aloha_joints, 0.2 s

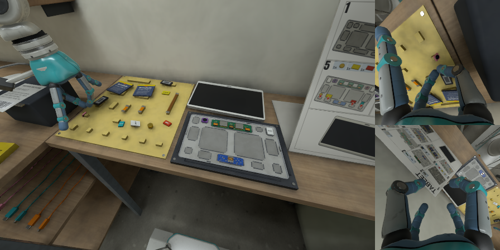R joints 117 52 -85 98 110 -102 -23, 441 -182 382, 10 -26 -96, 1 97 -26, 60, tips 0 -37 123, 36 0 123, 0 36 123, -36 0 123. L joints 49 78 -70 112 81 -59 -30, 390 348 29, 5 -16 -99, -25 95 -17, 0, tips 0 7 122, 92 0 112, 0 -5 121, -91 0 113. Torso joints 429. Base. Head 13 46. Camera 155 18 259, 68 16 -72, 22 -97 0
[0.850, 1.354, -1.227, 1.961, 1.411, -1.032, -0.521, 0.00, 0.000, 0.007, 0.122, 0.092, 0.000, 0.112, 0.000, -0.005, 0.121, -0.091, 0.000, 0.113, 2.045, 0.914, -1.475, 1.706, 1.912, -1.782, -0.394, 0.47, 0.000, -0.037, 0.123, 0.036, 0.000, 0.123, 0.000, 0.036, 0.123, -0.036, 0.000, 0.123, 0.429, 0.000, 0.000, 0.000, 0.227, 0.797]

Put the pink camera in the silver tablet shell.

[0.849, 1.354, -1.227, 1.962, 1.410, -1.031, -0.520, 0.00, 0.000, 0.004, 0.121, 0.094, 0.000, 0.110, 0.000, -0.001, 0.119, -0.095, 0.000, 0.110, 2.045, 0.914, -1.475, 1.706, 1.912, -1.782, -0.394, 0.47, 0.000, -0.036, 0.123, 0.037, 0.000, 0.123, 0.000, 0.037, 0.123, -0.037, 0.000, 0.123, 0.429, 0.000, 0.000, 0.000, 0.224, 0.795]
